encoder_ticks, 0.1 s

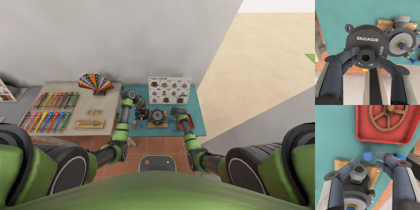R joints -7 2 75 13 -40 159, 512 -156 855, -4 -1 -100, -94 -35 4, 36, tips 0 -27 145, 12 26 147, -12 26 146. L joints -3 8 90 38 -94 98, 517 133 993, 0 4 -100, 1 -100 -4, 30, tips 0 23 145, 12 -24 147, -12 -24 146. Torso joints 830. Base. Head 0 60. Camera 101 0 1819, 50 0 -87, 0 -100 0
1974,2070,2896,2201,1590,3854,36,0,-27,145,12,26,147,-12,26,146,2010,2141,3075,2479,975,3163,30,0,23,145,12,-24,147,-12,-24,146,830,0,0,2048,2047,2731

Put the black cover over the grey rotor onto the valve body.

1974,2070,2896,2201,1590,3852,36,0,-27,146,12,27,147,-12,26,146,1905,2168,3086,2470,1009,3268,15,0,3,137,12,-5,140,-12,-8,141,830,0,0,2048,2046,2732
